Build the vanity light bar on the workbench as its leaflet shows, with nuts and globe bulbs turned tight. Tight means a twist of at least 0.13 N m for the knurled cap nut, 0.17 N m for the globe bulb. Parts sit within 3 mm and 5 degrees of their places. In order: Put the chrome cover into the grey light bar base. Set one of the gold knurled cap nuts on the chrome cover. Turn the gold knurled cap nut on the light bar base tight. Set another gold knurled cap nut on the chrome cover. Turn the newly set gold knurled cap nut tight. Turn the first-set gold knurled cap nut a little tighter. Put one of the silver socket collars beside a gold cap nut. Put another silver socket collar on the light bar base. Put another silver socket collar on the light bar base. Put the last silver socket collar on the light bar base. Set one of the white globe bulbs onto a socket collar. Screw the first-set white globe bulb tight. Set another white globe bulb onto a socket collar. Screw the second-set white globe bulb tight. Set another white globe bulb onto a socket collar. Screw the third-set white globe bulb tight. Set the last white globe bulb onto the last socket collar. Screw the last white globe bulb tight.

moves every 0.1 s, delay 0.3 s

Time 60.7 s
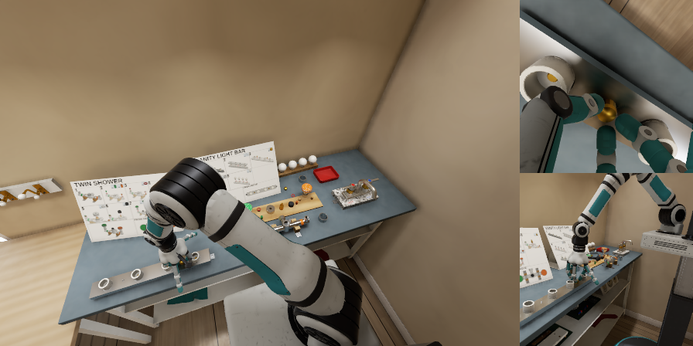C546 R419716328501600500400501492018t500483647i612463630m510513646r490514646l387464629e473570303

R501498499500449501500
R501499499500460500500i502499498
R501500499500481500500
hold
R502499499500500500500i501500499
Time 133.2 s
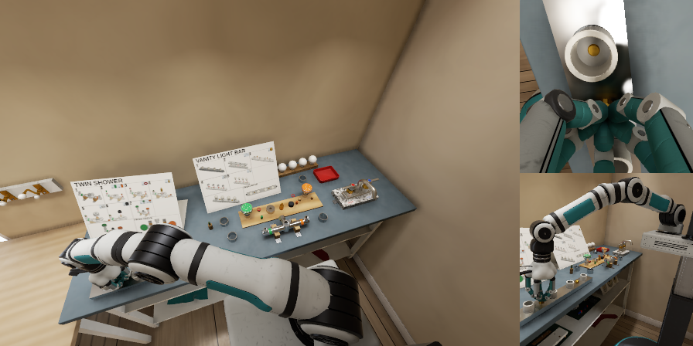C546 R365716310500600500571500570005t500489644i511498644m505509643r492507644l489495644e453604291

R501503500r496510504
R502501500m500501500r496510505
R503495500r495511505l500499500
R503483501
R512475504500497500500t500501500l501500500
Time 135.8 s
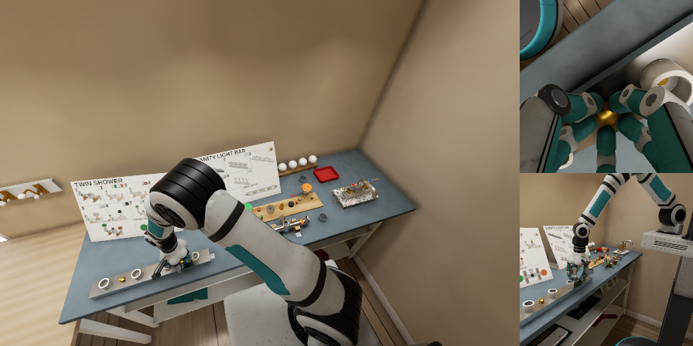C546 R420717328500600500467500594021t500482646i518494647m511515646r489515646l484494646e473570303

R501500500500504501500t500499500i499501500m497496500r503496500l500501500
R501500500500516501500t500503498i496502498m498497498r502497498l504502498
R501500499500530500500t500509495i489504494m494492494r506491494l511504494
R501500499500536500500t500514493i483506490m490488490r509487490l517505490
R501500499500537500500t500514493i484508489m488487489r509485489l518504489
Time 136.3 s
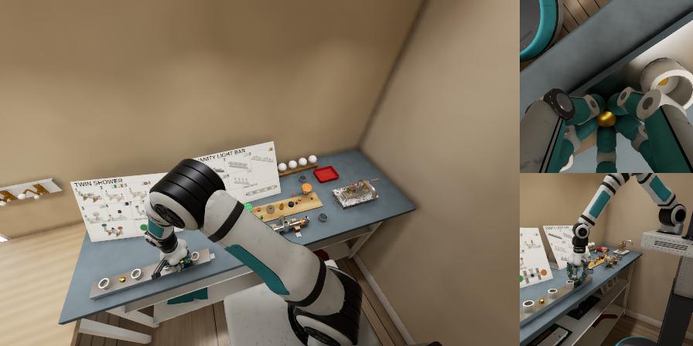C546 R420717328500600500469500595016t500484647i515495647m509512647r491513647l485495647e472570303

R501500500500538500500t500512493i485510489l517502489
R501500500500538500500
R501500500500538500500r507484490l517501490
R501500500500535500500i485510489m488489490l517500490
R501500500500522500500
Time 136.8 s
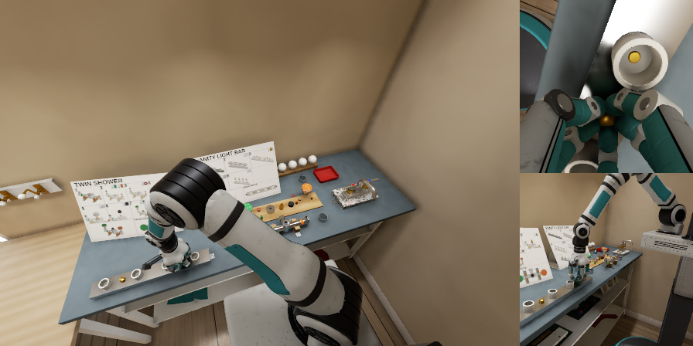C546 R420717328500600500531500595012t500486646i513493646m509511646r493512646l487497646e472570303

R501500500500509500500i486512490m487491491r503483490l519497490
hold
Rm486491491r503482490l519496490
Rt500509495i490509492m491492493r503486492l515497492
R501497500500500501500t500503499i496503498m497497498r501495498l505499498
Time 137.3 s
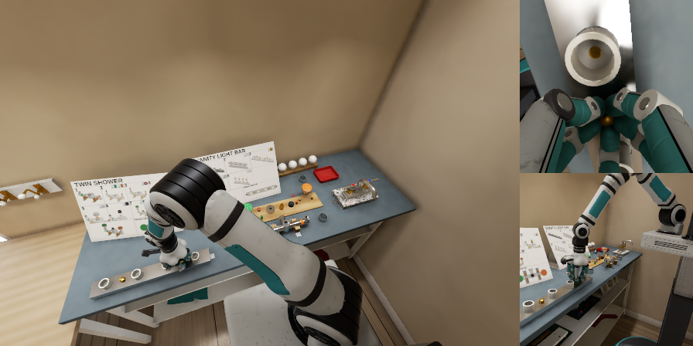C546 R420717328501600500571500571011t500486646i512493646m510510645r495513646l486498646e472570303

R501494500500496501500t500499500i500499500m501500500r500501500l500501500
R501494500500481500500i501500500m500501500l499501500
R501495499500465500500m501501500
R501498499500457500500t500499500i502499500m501502500r499502500l499500500
R501499499500456500500t500498500i503500500m501503500r497502500l498498500
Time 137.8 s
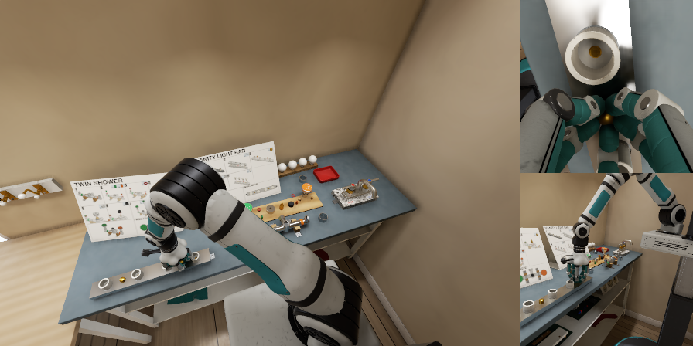C546 R420716328500600500569500572013t500485647i513493646m510510645r494513646l485497647e473570303

R501500499500456500500t500497500m500503501r496502500
R502500499500458501500i503501500m500503501l498498500
R502502499500468501500i503500501l499498500
R501503500500479500500r499500501
R501502500500490500500r499500501
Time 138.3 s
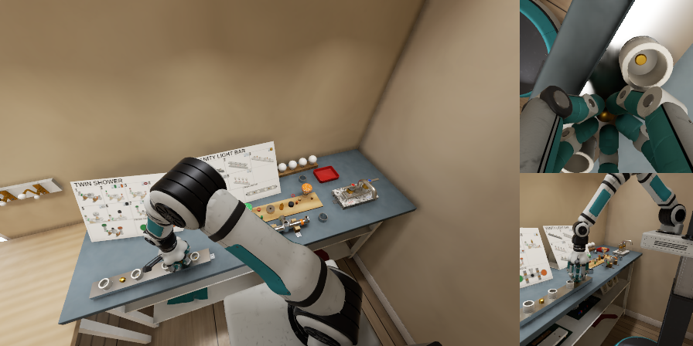C546 R420716328500600500501500600017t500483646i515494646m511513645r492515646l484496646e473569303

R501500499500497500500
Rl498501501
hold
Rt500501501i499501500r501498500l500501501
R502500500t500504501i496502501m498497501r503495500l503501501
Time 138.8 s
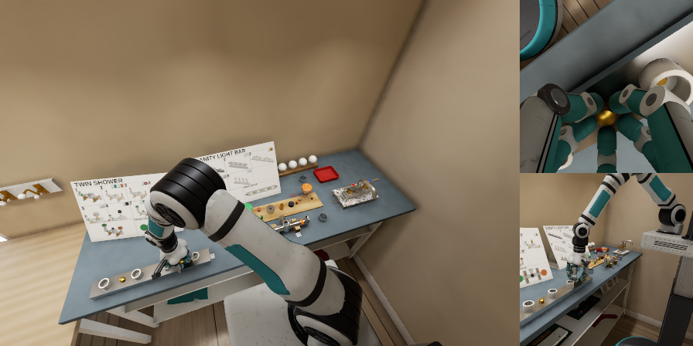C546 R420717328500600500466500594020t500482646i517494646m511514646r490515647l484494646e473570303

R502501500500501500500i496502500l504502500
Rt500505500i495502500m497496500r503496500l505502500
R501500499500504500500t500503498i495502498m497497498r502496498l504502498
R501500499500517500500t500508495i489504493m493491493r507490493l511503493
R501501500500530500500t500512492i483506489m490486489r510485488l517505489
R501500500501536500500t500513492i482506488m489486489r510484488l517505489
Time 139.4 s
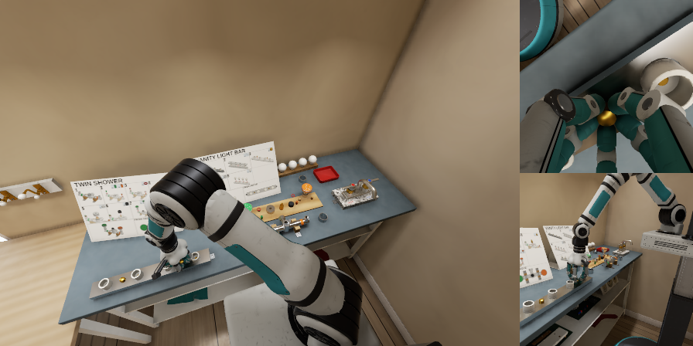C546 R420717328500600500467500594015t500484648i516495648m510513648r491513648l485495648e472570303

R501500499501537500500i483508489r508484489l517503489
R500500499500537500500i484511489m486489490r506484490l518501490
R500500500500538500500i485512489m485490490r504482490l518498490
R501500500500538500500i486513489m483491490r503481490l518496490
R501500500500535500500i487515489m483492490r502480490l519494490
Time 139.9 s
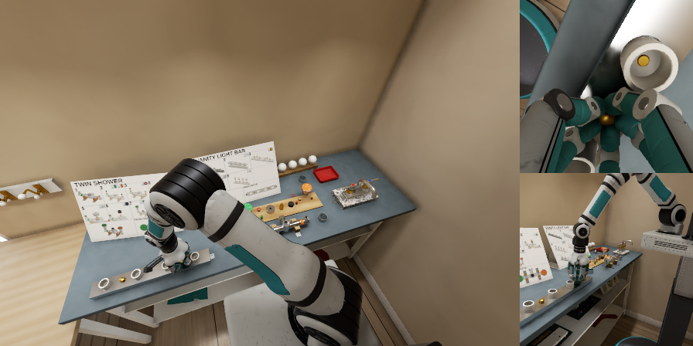C546 R420717328500600500517500598012t500486646i512492646m512509646r496513646l487499646e472570303

R501500500501522500500t500511494i487516489r501480490l519493490
R501500500501509500500i488517490m482493490l519492490
Rr500479490l520491490
Ri489518490m482494490l520490490
Rt500509495i489509492m490492493r503485492l514499492
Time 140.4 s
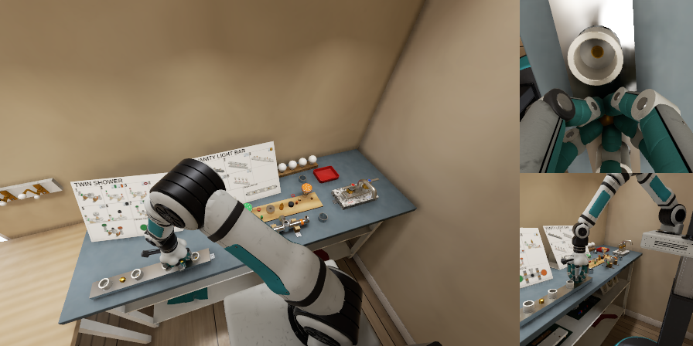C546 R420717328501600500570500572011t500486646i511491646m511508645r497513646l487500645e472570303

R502498499500500500500t500502499i497502498m497497498r501494497l503504498
R503495498500496500500t500499500i502496502m504499501r502500499l497509501
R503496498500481500500t500499500i502496501m504500501r502500499l497508500
R502498499500465500500t500498500i502496501m504500501r501501499l498506500
R501499500500457500500t500497500i504497500m503502500r498503500l496502500
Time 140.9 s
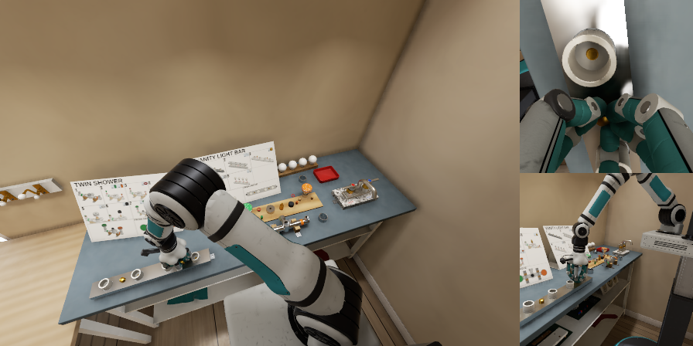C546 R419716328500600500571500571011t500487646i510498644m507510645r494514647l489489646e473570303

R501499500500456500500t500498500
R501499499500456500500m501502500r497502500
R501499499500458500500t500499500i502500501m500503501r497500500l498499500
R501501499500468500500i503501501l499498500
R502504500500479500500i502501501m499502501r498500501
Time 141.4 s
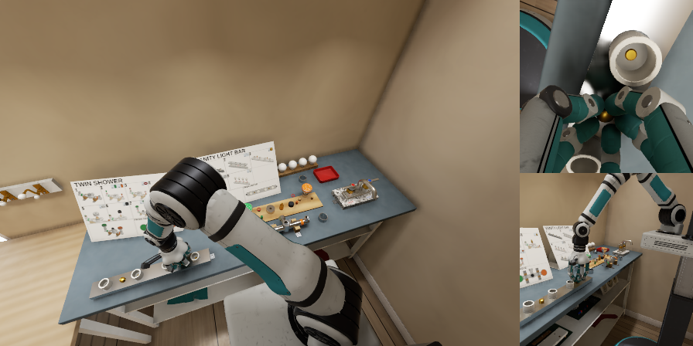C546 R420716328500600500517500598017t500483646i514493645m512510645r494515646l484497646e473569303

R502503500500490500500t500499501m499502501r498500501
Ri501501500
Rm500501500l498500501
hold
Rt500502500i499501501m498498500r501498500l499500502
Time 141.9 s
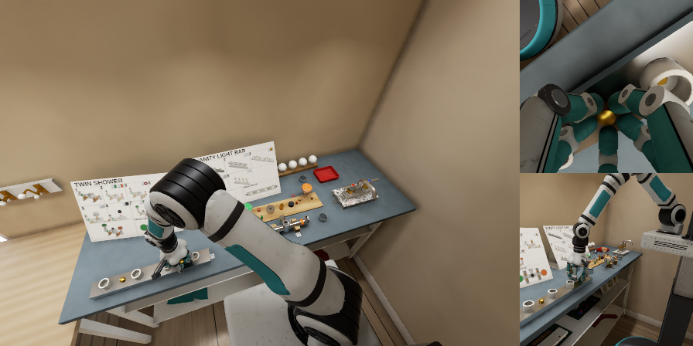C546 R420717328500600500467500594020t500482646i517493646m511514647r491516647l484494646e473570303

R501500499t500506500i496501501m497496500r503495500l503501501
R501501499m497496500l503502501
R501500499500501500500t500501500i494502500m497496500r503495500l505502500
R501500500500504500500t500505497i493502496m495494496r504494496l507503496
R501501500500516501500t500510494i487504491m491488491r508488491l513504491
R501501499500530501500t500512493i485505489m490486489r509487489l516505489
R501500499500536500500t500512493i485507490r508486490l517504489
